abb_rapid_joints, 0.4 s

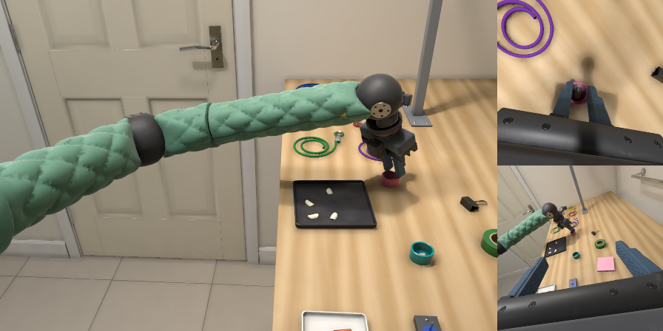R joints 49 58 -25 123 -92 52 5, 732 -230 287, 57 77 -29, 78 -61 -11, 110. L joints 74 39 -65 86 -120 87 42, 972 254 39, 38 1 -92, 2 -100 0, 24. Torso joints 582. Camera 264 -307 584, 43 73 -53, 85 -53 -4
T_ROB_R: MoveAbsJ [49.4,57.6,-24.9,122.9,-91.6,51.7,4.8], vmax, fine, tool0;
T_ROB_R: g_MoveTo 110.0;
T_ROB_L: MoveAbsJ [73.6,38.9,-64.7,85.9,-119.8,86.6,41.9], vmax, fine, tool0;
T_ROB_L: g_MoveTo 23.9;
Set_torso [581.6];

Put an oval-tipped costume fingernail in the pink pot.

T_ROB_R: MoveAbsJ [49.4,57.6,-24.8,123.0,-91.6,51.7,4.8], vmax, fine, tool0;
T_ROB_L: MoveAbsJ [76.0,40.2,-63.4,89.3,-117.8,90.6,43.2], vmax, fine, tool0;
